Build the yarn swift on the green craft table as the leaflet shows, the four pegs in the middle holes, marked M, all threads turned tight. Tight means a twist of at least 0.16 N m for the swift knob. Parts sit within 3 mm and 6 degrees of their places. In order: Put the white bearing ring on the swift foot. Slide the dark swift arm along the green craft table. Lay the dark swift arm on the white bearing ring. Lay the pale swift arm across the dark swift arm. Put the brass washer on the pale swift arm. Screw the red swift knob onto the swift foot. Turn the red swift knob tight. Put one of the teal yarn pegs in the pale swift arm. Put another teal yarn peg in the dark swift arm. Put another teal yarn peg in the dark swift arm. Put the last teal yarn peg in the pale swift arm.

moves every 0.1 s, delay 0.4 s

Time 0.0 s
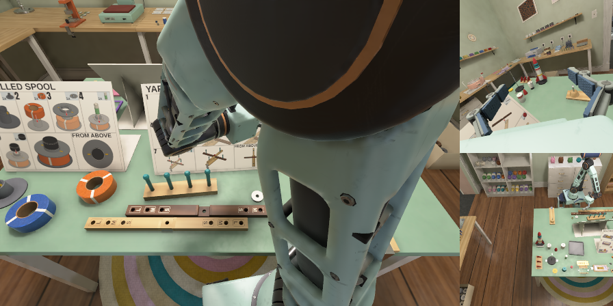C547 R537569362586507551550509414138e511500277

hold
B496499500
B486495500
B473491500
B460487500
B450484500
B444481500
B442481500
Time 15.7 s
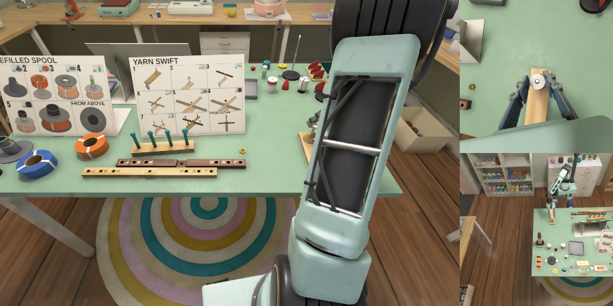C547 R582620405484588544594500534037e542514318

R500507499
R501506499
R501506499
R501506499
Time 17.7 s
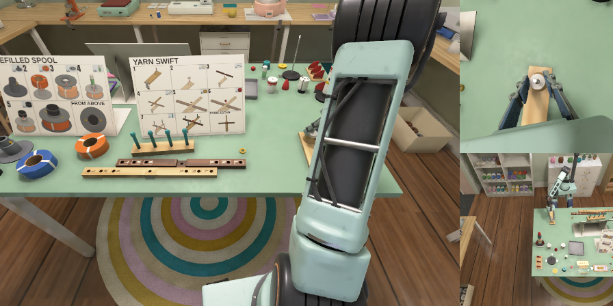C547 R582630405484588545594500534037e545518322

R501500499500500499517
R501499499
R500494500
R499486501
R498475500500499501493
R495467500499498501500
R483466500499494500500
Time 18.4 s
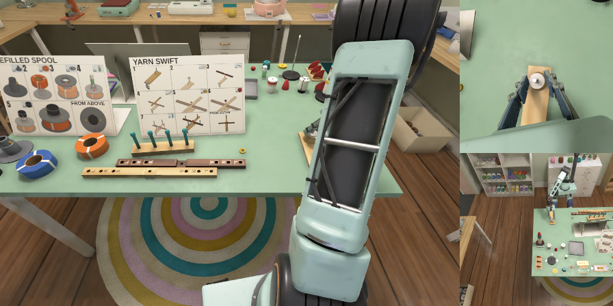C547 R582630404485588545594499534046e544518321

R469473498500489499500
R455483496500483500500
R447492493499479500500
R442498490499477500500
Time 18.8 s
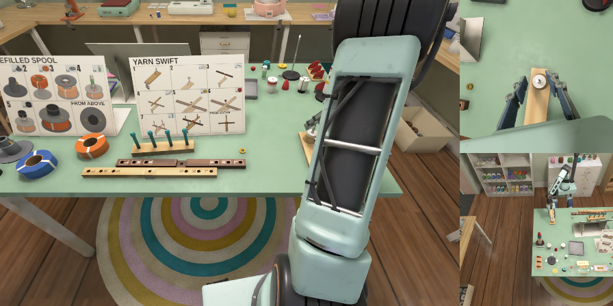C547 R581620405483588544594500535047e542514318

R442502487500477500500
R443505483500476500500
R445506480499476500500
R446507477499475501500
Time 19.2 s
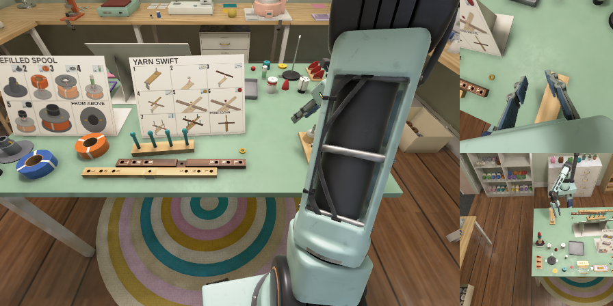C547 R563612403474588539583500555047e537510312

R448508474499475501500
R451510471499475500500
R453513468499475500500
R459519469500476500500
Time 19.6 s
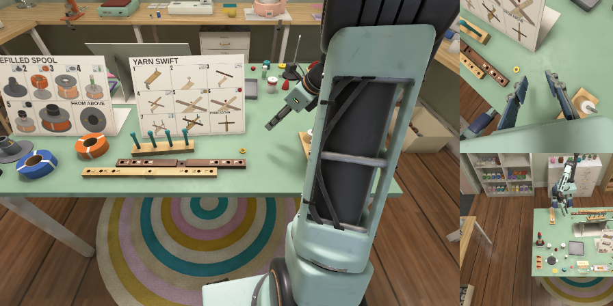C547 R539614396463589528559499581047e533508308

R465524471500478500500
R477527480499485500500
R487527488499492500500
R495520495500497501500
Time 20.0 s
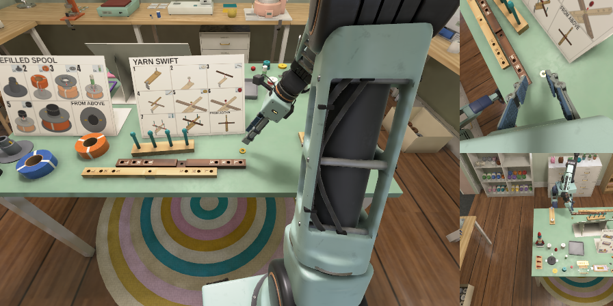C547 R517618384456589511525500597047e530507306

R499510499
R501504500500500500500
hold
R500500500
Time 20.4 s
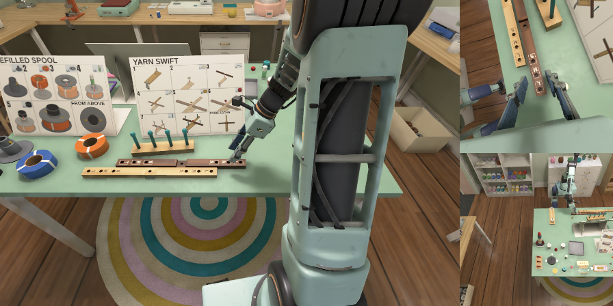C547 R506629375455589500501500600047e527509310

hold
hold
R500503501
R500507501500501500500
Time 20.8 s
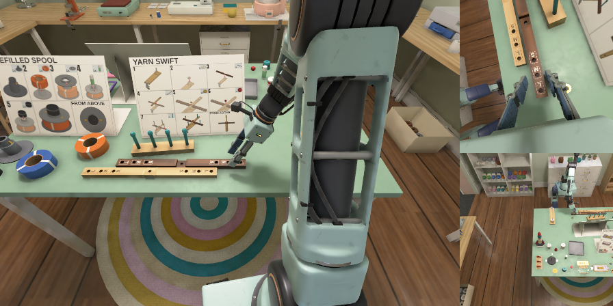C547 R505632375455589500500500600047e527510312

R500512501
R500515500500501500500
R500514500
R500509500
hold
R500501500
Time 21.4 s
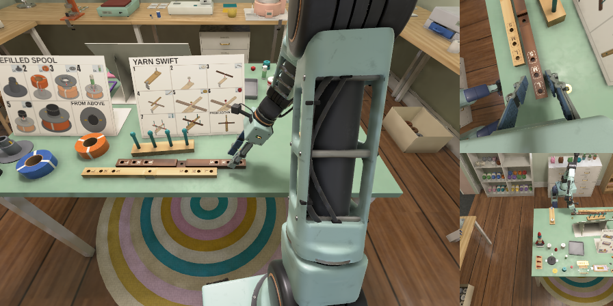C547 R505635375455589500501500600047e527511314

R500500500
R500500500500500500473
hold
hold
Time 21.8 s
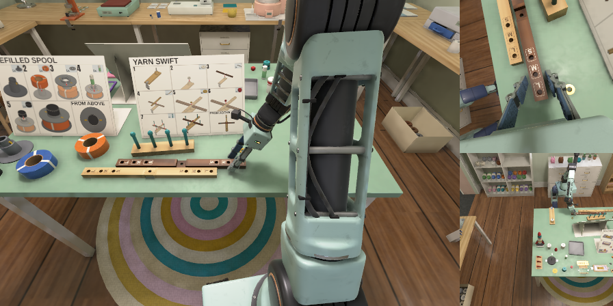C547 R505639375455589500502500600047e528513316

hold
hold
hold
hold
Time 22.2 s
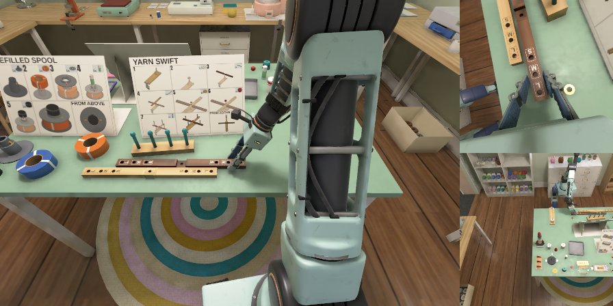C547 R505639375455589501502500600032e528513316

hold
R504500500
R510500500500501501500
R519500500
R526500500
R533500501
R535500502
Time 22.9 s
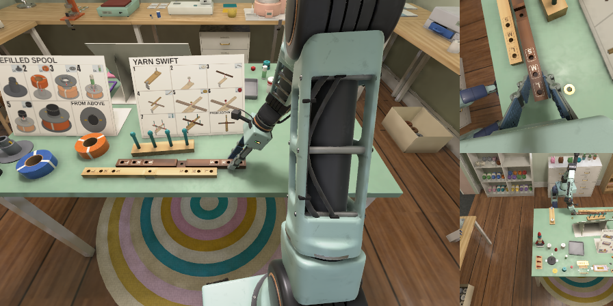C547 R506639375455589501502500600032e528513316

R536500502
R536500501
R536500500
R535500501
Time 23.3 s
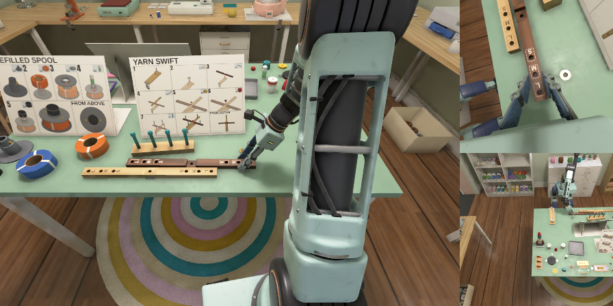C547 R516639375454589501502500600032e532513317

R533500501
R529500500
R521500501501500499500
R513500501500500500515
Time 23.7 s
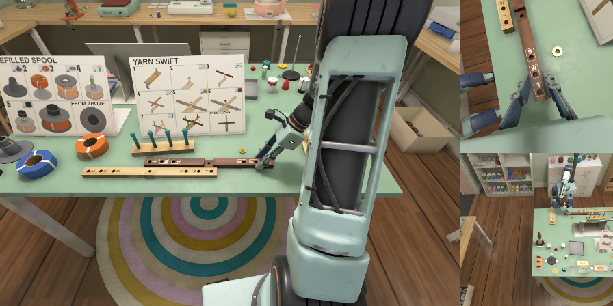C547 R532639375454589501502500600032e538515319

R506500500
hold
hold
R499500500
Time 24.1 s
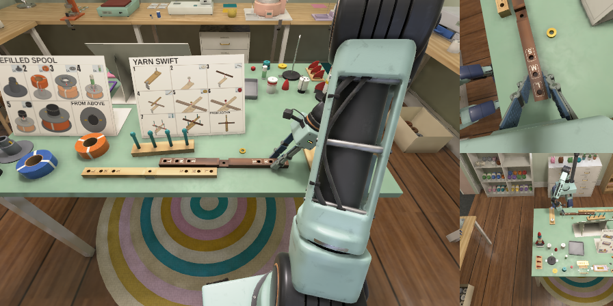C547 R544639375454589501502500600032e543517321

R493498500
R485497500
R472496501
R461496501
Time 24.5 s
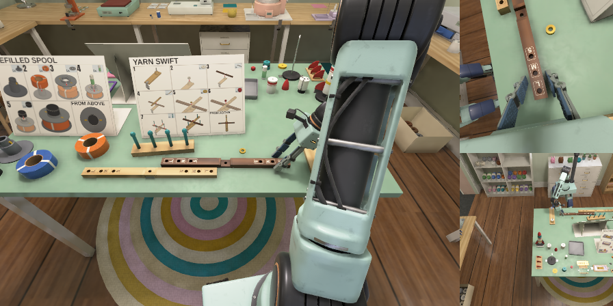C547 R545639375454589501502500600047e544517321

R454496500
R451498500
R451498501
R450498500
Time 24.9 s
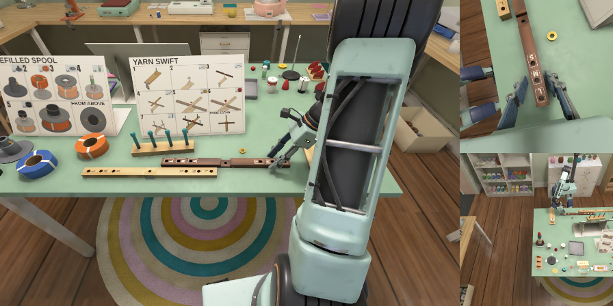C547 R539638376454589501502500600047e541516320

R454498500
R459499500
R473499500
R485499500
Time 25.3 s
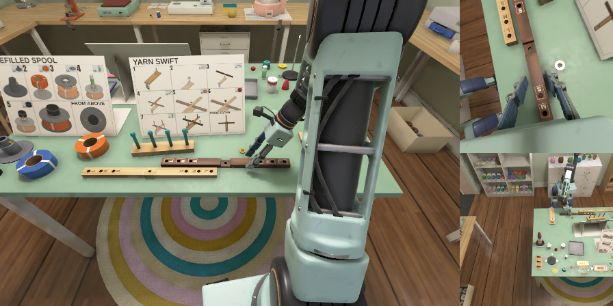C547 R518637376454589501502500600047e533513317

R494499500
hold
R500500500
hold
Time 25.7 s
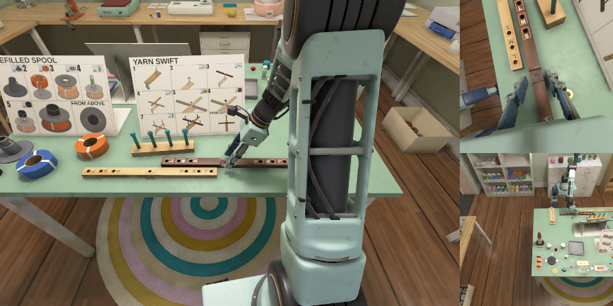C547 R502637376454589501502500600047e527512315

hold
R500503501
R500506501
R500508500
R500507500
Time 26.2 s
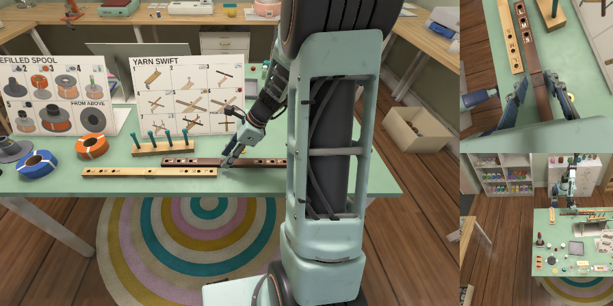C547 R500637376454589501502500600047e526512315

hold
hold
R500500500501500499473
hold
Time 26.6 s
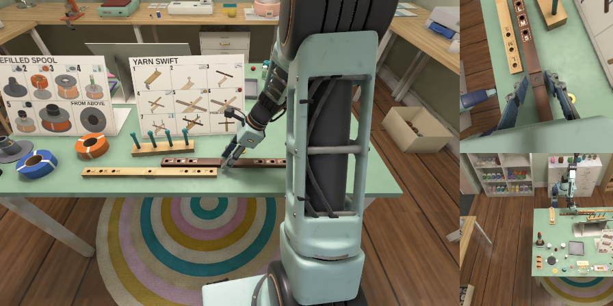C547 R500639376454589501502500600047e526513317

R499500500500500500500
R500500500
hold
hold
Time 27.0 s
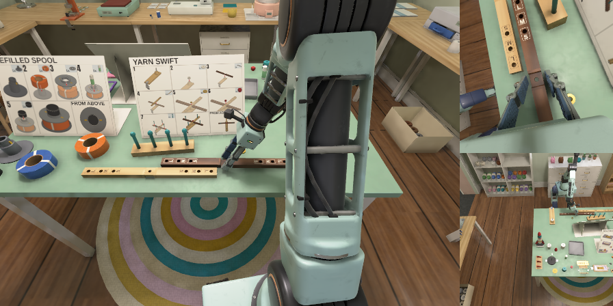C547 R500640377455589501502499600040e526513317

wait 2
R500493500
R500485500
R500472500
R501463499500499500500
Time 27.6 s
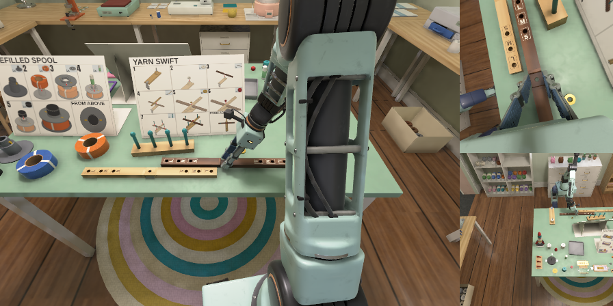C547 R500640377454589501502500600032e526513317

R506463498500494500500
R512471496499488501500
R521481494499481501500
R528491492500475501500
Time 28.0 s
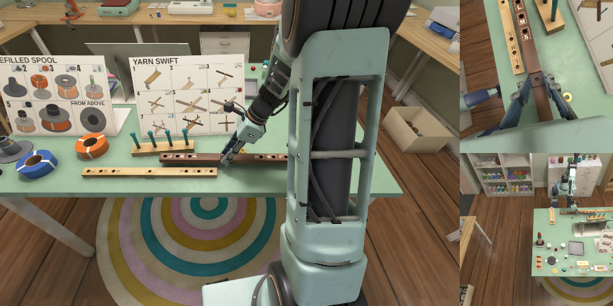C547 R500631376454589501502499600032e526510313

R531496491500472500500
R531497492500471500500
R531498493500471500500
R531498495500471500500
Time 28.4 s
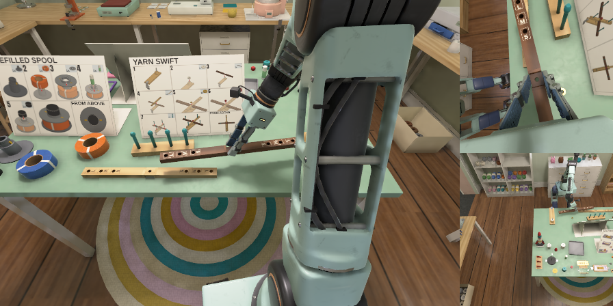C547 R506620374455589491480500598032e528508309

R530497496500470500500
R529497497500470500500
R528498499500471500500
R528498500500470500500
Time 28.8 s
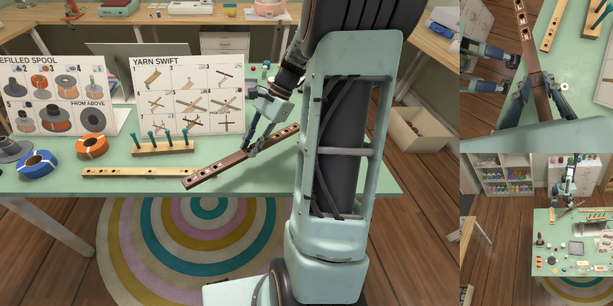C547 R520619371463589473440500580032e531512315

R527497502500471499500
R526497503500471499500
R525497504500471500500
R525497506500471500500
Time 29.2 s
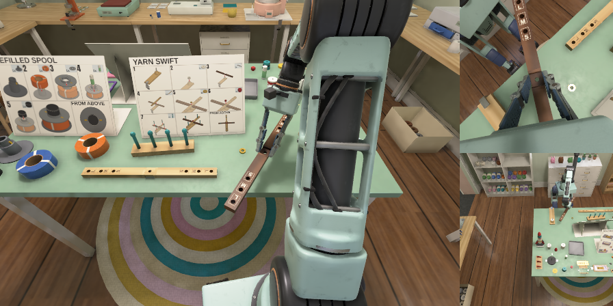C547 R533618370478589459411499545032e534516321

R524497507500471500500
R523497508500470500500
R522497510501470500500
R521497512501471500500
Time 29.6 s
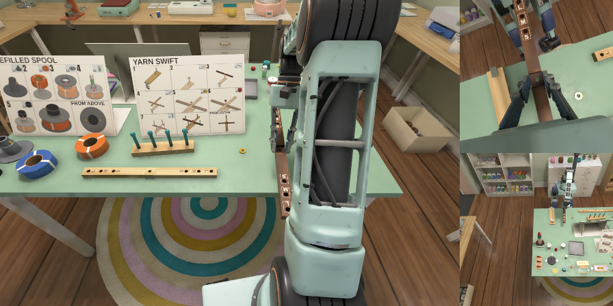C547 R544616371499589454400500502032e534518324

R520497513500471500500
R519497514500471500500
R519496515501470500500
R518496517501470500500
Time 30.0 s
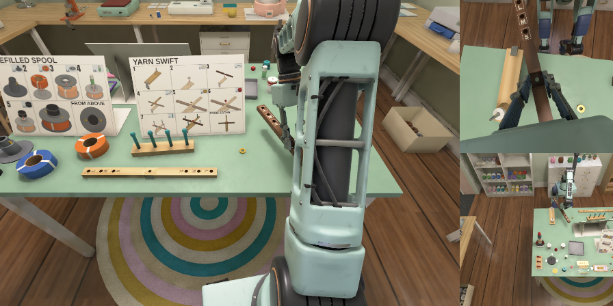C547 R554615375519589458409500458032e534519324

R517497518501470500500
R516497520500471500500
R515496521500471500500
R513497521501472500500
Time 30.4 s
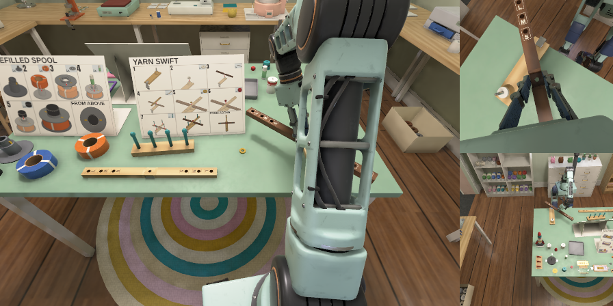C547 R562614381535589471436500423032e534517322

R511500519501475500500
R508504515501482500500
R504506509500490500500
R502504503500496500500
